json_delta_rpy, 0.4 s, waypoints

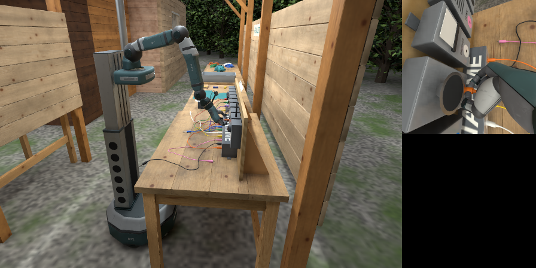R 667 -120 1008, 81 38 -45, -1 -76 -65, 1, tips 16 36 106, 18 59 109, 6 45 62. Base. Camera 622 -1512 1509, -8 92 -39, 100 9 1

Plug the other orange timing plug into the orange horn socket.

{"arm": {"position": {"x": 13.3, "y": 0.3, "z": 3.0}, "rotation": {"roll": -0.3, "pitch": -0.6, "yaw": 0.2}, "grip": 0.00, "thumb": {"thumb_x": 4.4, "thumb_y": 24.2, "thumb_z": -17.7}, "index": {"index_x": 5.8, "index_y": -23.9, "index_z": -18.3}, "middle": {"middle_x": 0.0, "middle_y": -0.1, "middle_z": 0.6}}, "base": {"forward": 0.1, "left": 0.0, "turn_left": 0.0}}
